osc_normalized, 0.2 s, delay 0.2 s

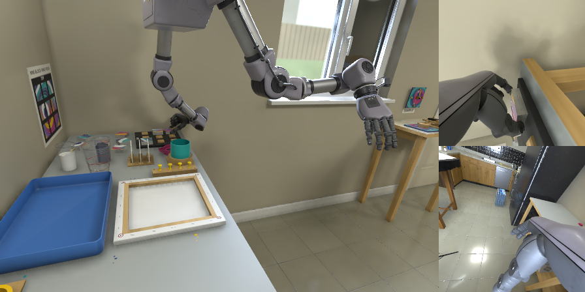R 557 -412 251, 28 -10 -95, -47 -88 -5, 96, tips 15 -12 123, 26 105 124, 5 106 125, -16 106 122, -40 102 103. L 79 474 33, -82 6 -57, 1 -99 -11, 35, tips 14 -12 124, 23 -80 126, 5 -45 63, -12 -42 56, -28 -40 51. Base. Camera -204 -852 474, 39 84 -37, 92 -39 6

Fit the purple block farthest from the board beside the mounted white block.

[0.000, 0.000, 0.000, 0.000, 0.000, 0.000, -1.00, 0.000, 0.000, 0.000, 0.000, 0.000, 0.000, 0.000, 0.000, 0.000, 0.000, 0.000, 0.000, 0.000, 0.000, 0.000, -0.003, -0.004, 0.040, 0.000, 0.000, 0.000, 0.20, -0.001, 0.025, 0.000, 0.001, -0.023, 0.000, 0.000, 0.000, 0.000, 0.000, 0.000, 0.000, 0.000, 0.000, 0.000, 0.000, 0.000, 0.000]
